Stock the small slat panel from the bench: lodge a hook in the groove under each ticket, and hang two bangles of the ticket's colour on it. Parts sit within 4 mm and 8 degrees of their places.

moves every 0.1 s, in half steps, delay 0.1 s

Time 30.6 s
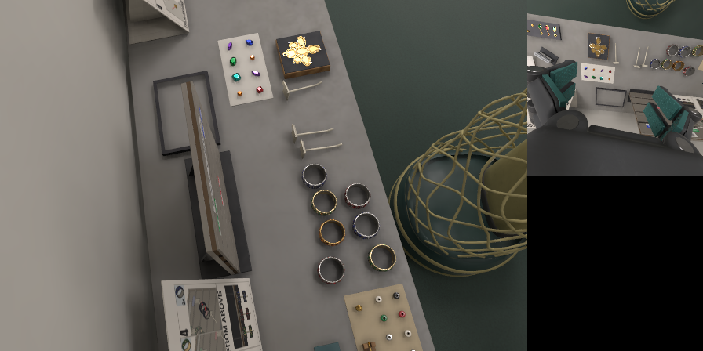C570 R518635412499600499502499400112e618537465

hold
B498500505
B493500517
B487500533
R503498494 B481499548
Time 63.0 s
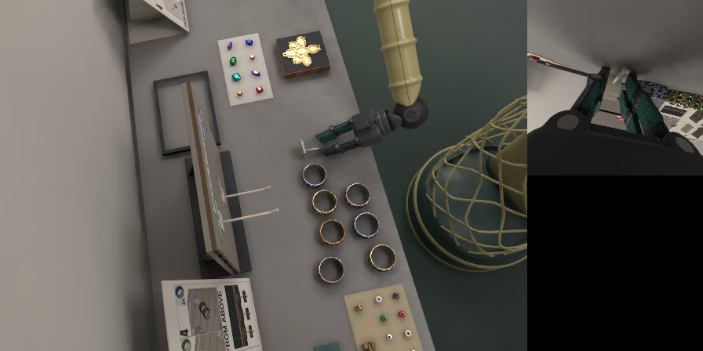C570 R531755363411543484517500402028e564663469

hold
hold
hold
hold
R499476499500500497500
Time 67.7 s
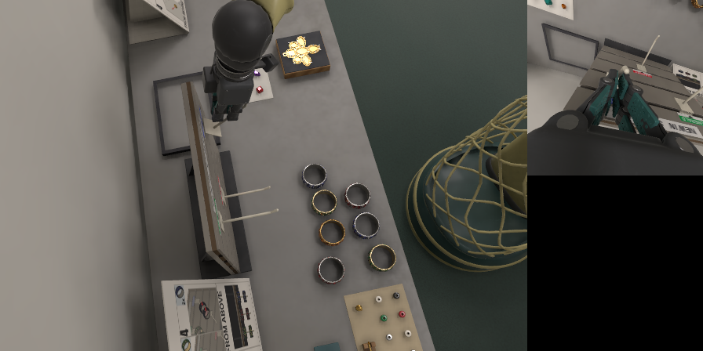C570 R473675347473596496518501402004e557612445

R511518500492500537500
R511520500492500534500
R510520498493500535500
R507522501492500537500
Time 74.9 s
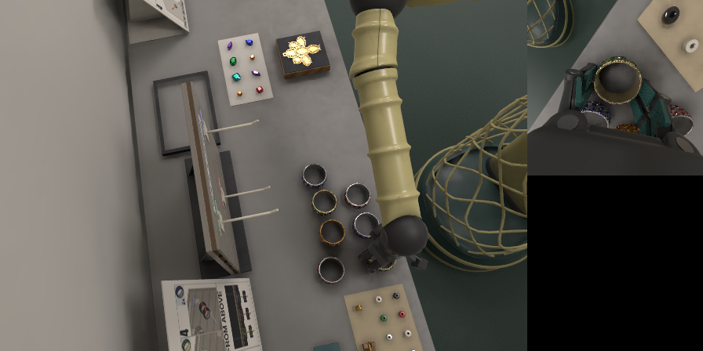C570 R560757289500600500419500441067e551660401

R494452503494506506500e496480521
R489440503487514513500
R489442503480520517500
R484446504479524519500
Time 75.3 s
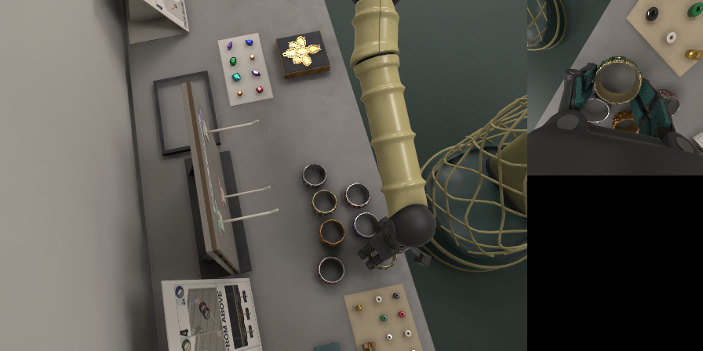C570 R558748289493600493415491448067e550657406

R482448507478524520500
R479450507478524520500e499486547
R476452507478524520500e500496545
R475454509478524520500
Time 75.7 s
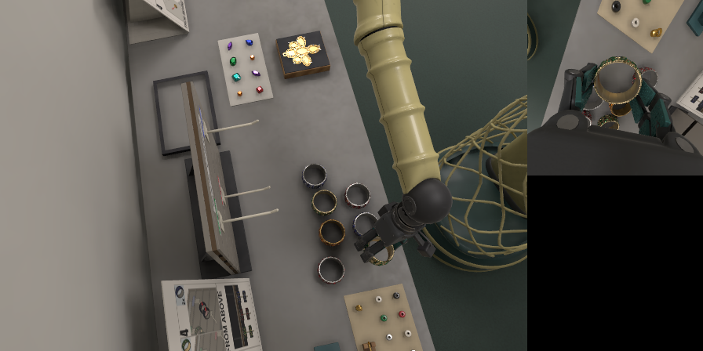C570 R554737291476595480410471467067e549652415

R473454510478524520500
R470454510478522520500
R468454510478522520500
R468456510478524523500
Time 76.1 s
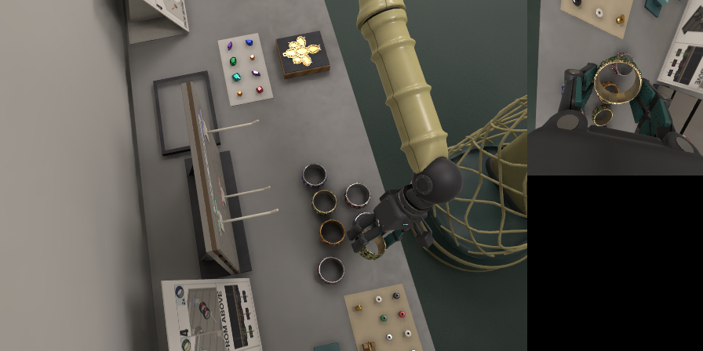C570 R547726293456585469413452492067e550650425

R466458512478524523500
R466460512478524520500
R465460513478524520500e504518518
R462462513479524521500
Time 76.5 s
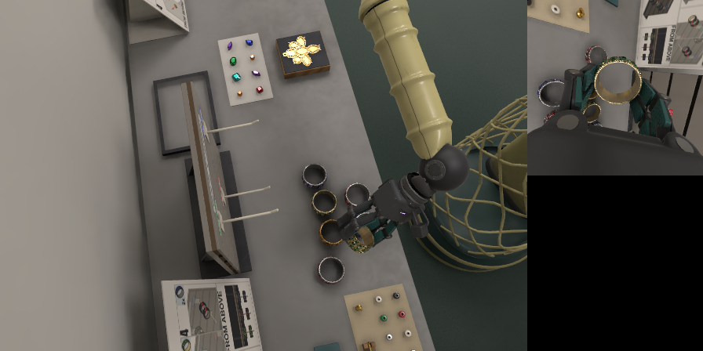C570 R540718295440573466420441513067e550651429

R462462513478524523500
R462462513476524521500
R461464512478524520500
R459466513479524521500
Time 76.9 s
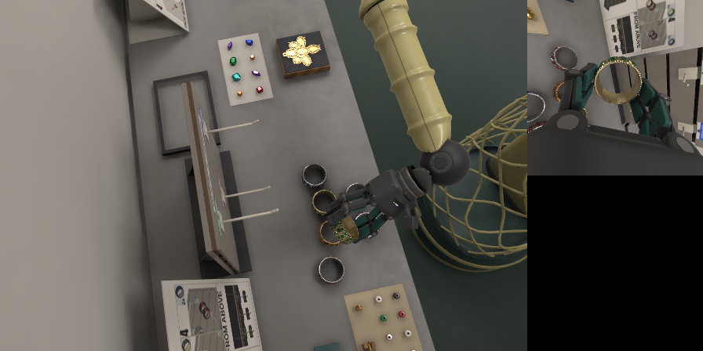C570 R531709299423555468436434539067e551655433

R458466512478524523500
R458468512478524523500
R456468513479524521500
R455470512478524520500e501524490
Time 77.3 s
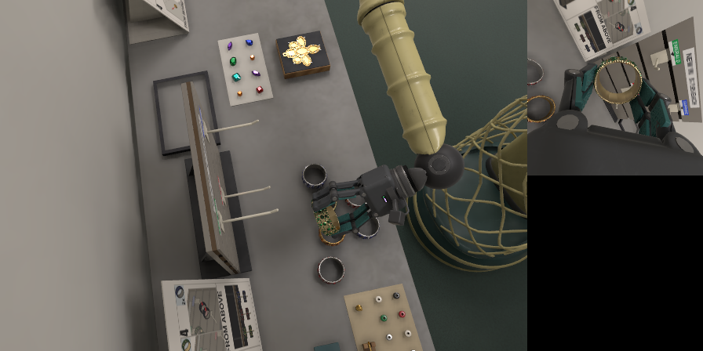C570 R522703301412539474453433558067e551658432

R455472509478524520500e501526484
R458478506479522521500
R459482505482520519500
R470490502486516514500
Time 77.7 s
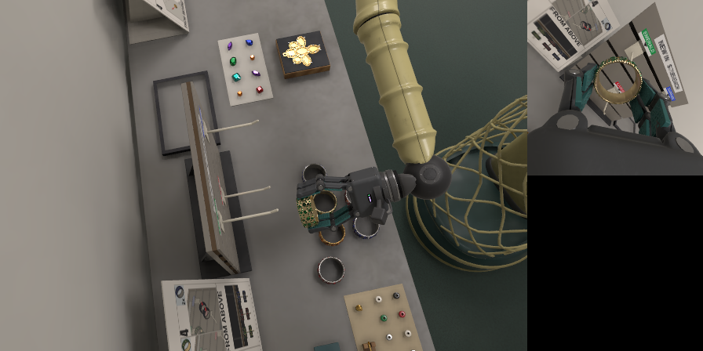C570 R511697304403521486476439576067e551663428

R480492500490510510500
R487496499494506506500
R490498499496504504500
R493498499
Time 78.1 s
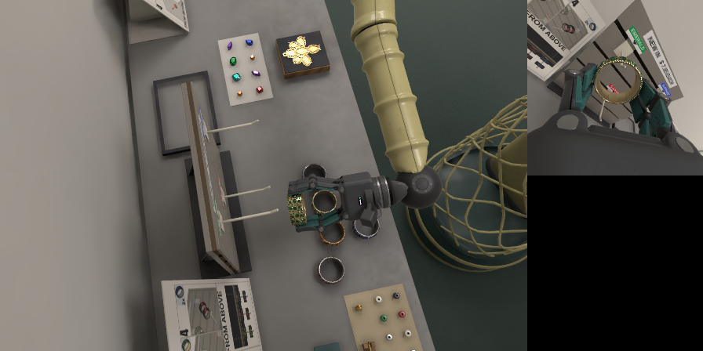C570 R508696304402515491483442580067e551664426

hold
hold
hold
hold
R470502496499494510500
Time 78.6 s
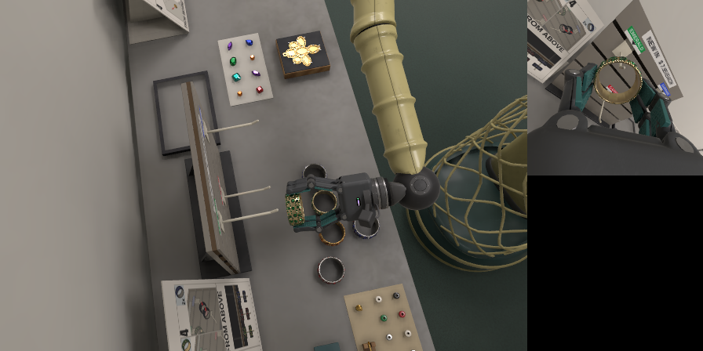C570 R507696304401514491484442580067e551665426

R438504492496490518500
R421506490495488520500
R421506487497488517500
R422504485497492511500e501508499
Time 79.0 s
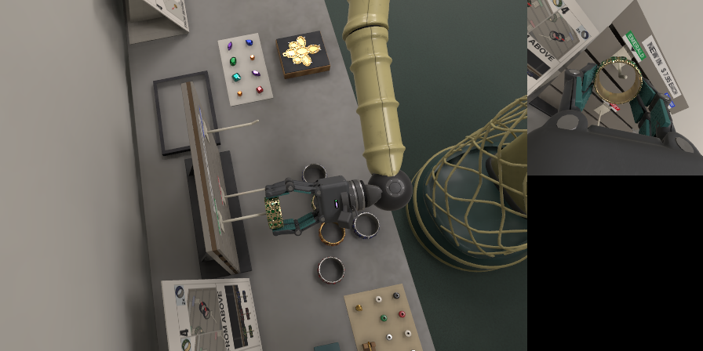C570 R492697302401501484486443581067e551665426

R425506485499496504500e500506489
R433512488
R443516489
R463516492
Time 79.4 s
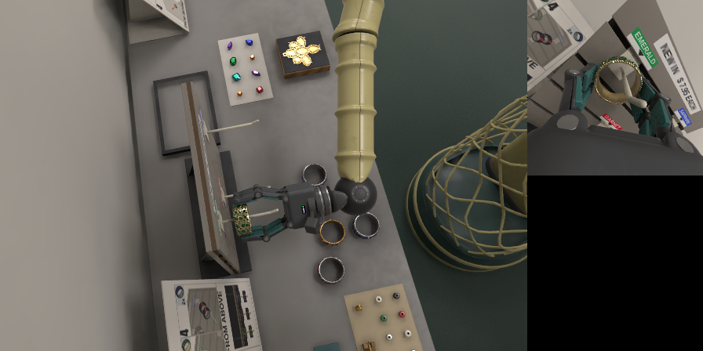C570 R477699299402499482486443581067e551666423

R483512495
R496510499
R500508500500500500514
hold
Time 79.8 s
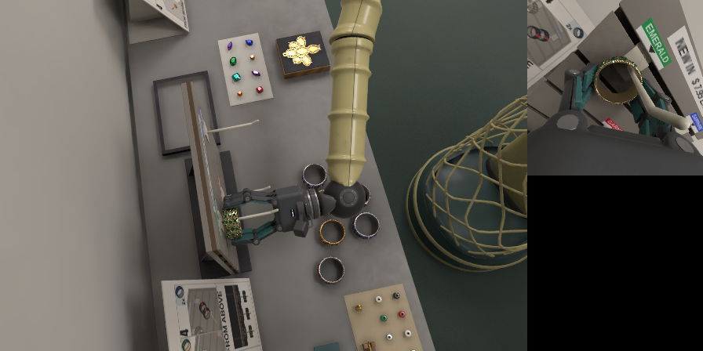C570 R475701299402499482486443581067e551666422

hold
hold
hold
hold
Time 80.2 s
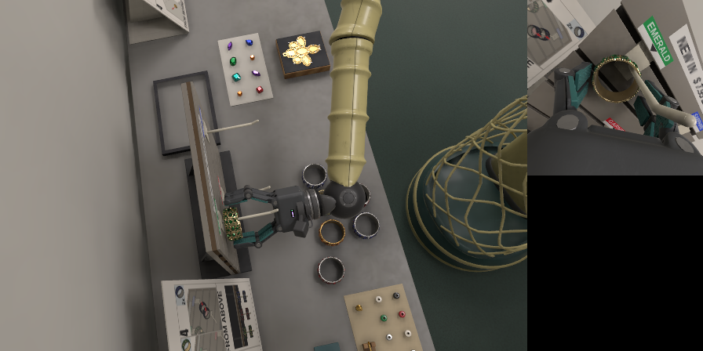C570 R475701299402499482486443581081e551667422

hold
hold
hold
hold
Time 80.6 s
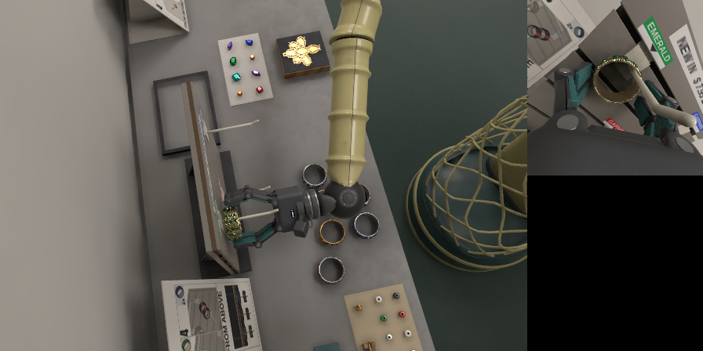C570 R475702299402499482486443581081e551667422

hold
hold
R530500507503506491500
R561498512504512482500
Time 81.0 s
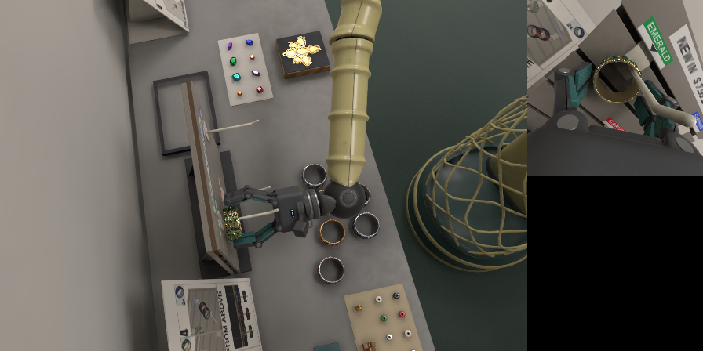C570 R477702299401502484486443581081e551666422

R584496515505516474500
R592496517505520472500e500500497
R594498519507518470500e500502497
R588502519507514467500e500500503
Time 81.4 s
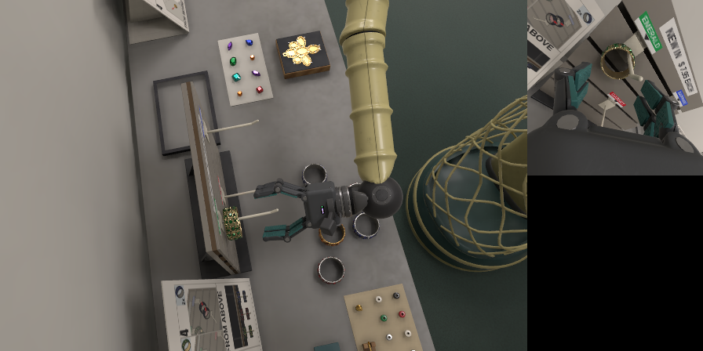C570 R496701303402522496484443580081e551666423

R571508528508504466500
R554516533508496466500
R541526541508492466500
R534530545508492463500
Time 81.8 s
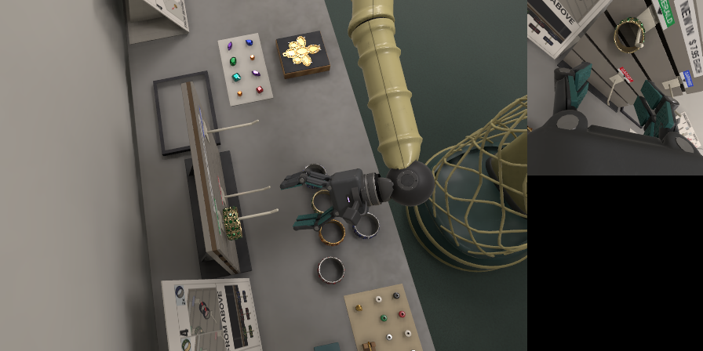C570 R509705310411545496469444577081e552664431

R530534546508490463500
R527534546507490465500
R526536548507490465500e513504555
R525538546508490463500
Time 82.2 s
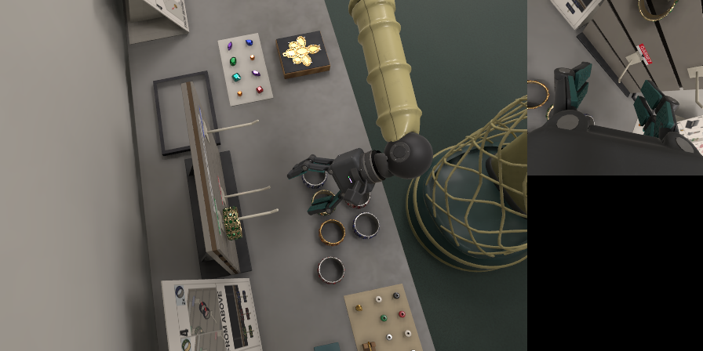C570 R515712320425566493450450571081e554664443

R522540546508490463500
R520540545507490465500
R519542544507490465500
R516542544508492463500
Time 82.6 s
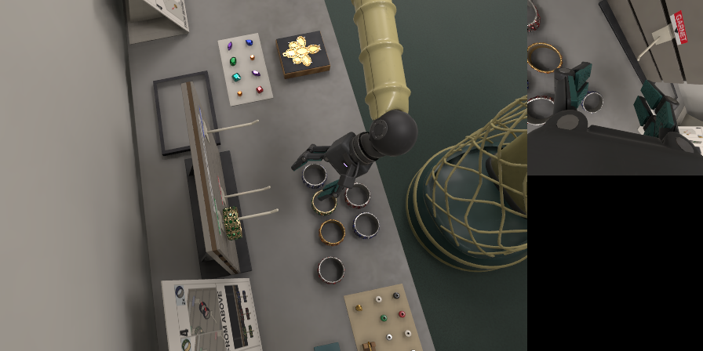C570 R519720329443582493435460565081e556664451

R516544541508490463500
R515546539508490466500e512510528
R515548537508490466500e510514521
R513552535508492463500e509514517
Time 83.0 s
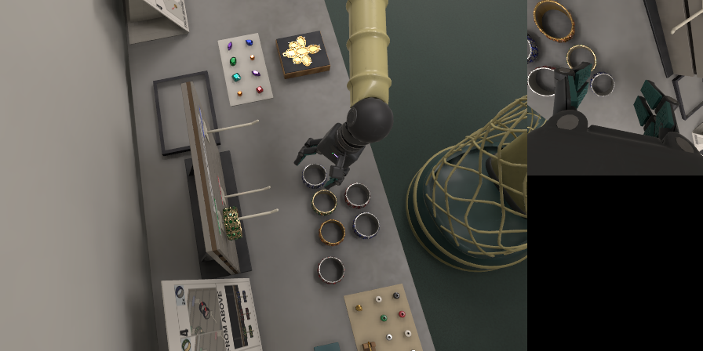C570 R522730337466594494422475558081e559664458

R510554530507492465500e504512504
R510554524507490467500e501514496
R507544515507492473500e500516492
R506534508505494480500e498516487
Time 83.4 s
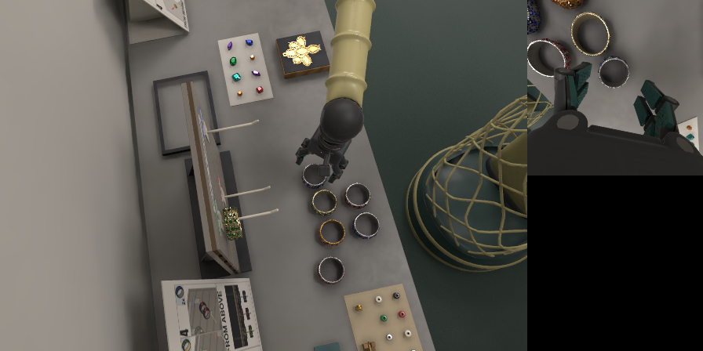C570 R524742344491600498414493551081e560667460

R503522503503496486500
R501516501503498491500
hold
hold
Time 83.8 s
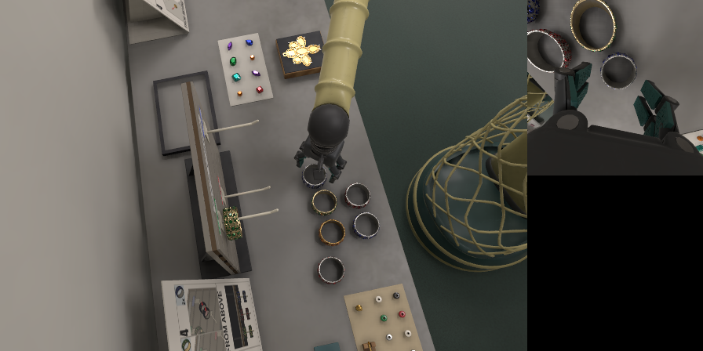C570 R524746344500600500413500549081e560670457

R501500499500500500500
hold
hold
R500498500
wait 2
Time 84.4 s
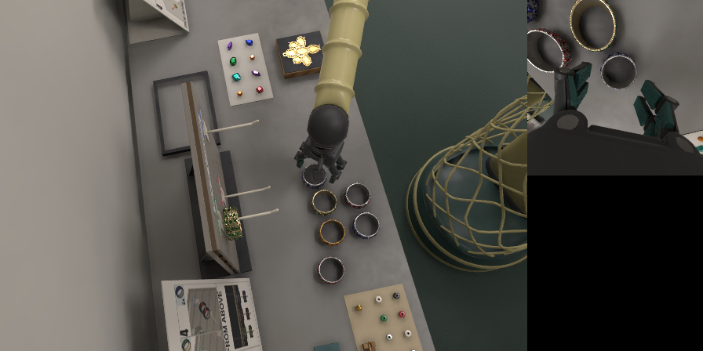C570 R524746344500600500413500549081e560670457

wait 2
R497524500
R496548501
R497554500
R499540499
